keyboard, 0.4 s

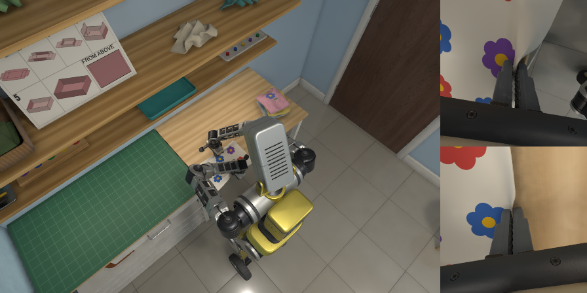R -66 1529 827, 3 100 -2, -64 3 77, 2. L 35 1526 706, -21 95 25, 61 33 -72, 5. Base. Camera 2303, -2 86 50, 100 3 0

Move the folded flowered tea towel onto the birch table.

R> d2 s3 z2 L> a1 f1 w1 x1
